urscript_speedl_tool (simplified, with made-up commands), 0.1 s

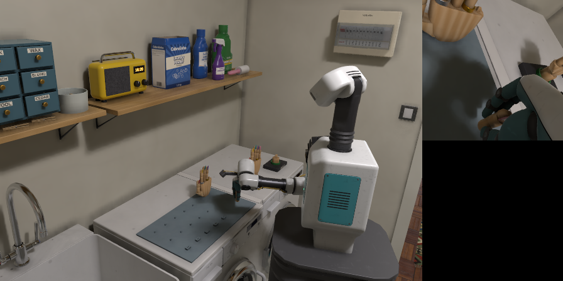R 154 844 1472, 5 100 -3, -13 4 99, 9, tips 15 35 124, 24 59 125, 6 60 125, -10 43 56, -22 42 51. Base. Camera 1761, 1 35 94, 100 -3 0

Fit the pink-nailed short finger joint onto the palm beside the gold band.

speedl(in_tool([-0.039, 0.141, -0.120, 0.15, -0.25, -0.30]), a=5)
rq_move(255)
set_thumb([0.000, 0.000, 0.000])
set_index([0.000, 0.000, 0.000])
set_middle([0.000, 0.000, 0.000])
set_ring([0.000, 0.000, 0.000])
set_little([0.000, 0.000, 0.000])
set_base([0.000, 0.000, 0.00])
